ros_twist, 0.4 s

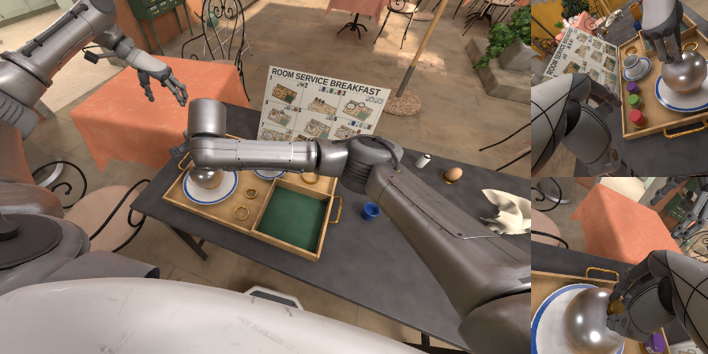R 481 315 976, 0 -1 -100, 63 78 -1, 14, tips 16 35 134, 26 67 135, 7 64 135, -12 46 60. L 629 492 1052, 0 0 -100, -16 99 0, 95, tips 10 5 134, 26 -106 136, 6 -107 135, -11 -44 71. Base. Head 14 54. Camera 127 23 1458, 56 14 -82, 25 -97 0

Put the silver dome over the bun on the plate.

right_twist: {linear: {x: -0.001, y: 0.002, z: -0.009}, angular: {x: 0.00, y: 0.00, z: 0.00}}
right_gripper: {position: 0.000}
right_thumb: {thumb_x: -0.003, thumb_y: 0.000, thumb_z: 0.002}
right_index: {index_x: 0.000, index_y: 0.000, index_z: 0.000}
right_middle: {middle_x: 0.000, middle_y: 0.000, middle_z: 0.000}
right_ring: {ring_x: 0.000, ring_y: 0.000, ring_z: 0.000}
left_twist: {linear: {x: 0.000, y: 0.000, z: 0.000}, angular: {x: 0.00, y: 0.00, z: 0.00}}
left_gripper: {position: 0.095}
left_thumb: {thumb_x: 0.000, thumb_y: 0.000, thumb_z: 0.000}
left_index: {index_x: 0.000, index_y: 0.000, index_z: 0.000}
left_middle: {middle_x: 0.000, middle_y: 0.000, middle_z: 0.000}
left_ring: {ring_x: 0.000, ring_y: 0.000, ring_z: 0.000}
cmd_vel: {linear: {x: 0.000, y: 0.000}, angular: {z: 0.000}}
head: {pan: 0.00, tilt: 0.00}
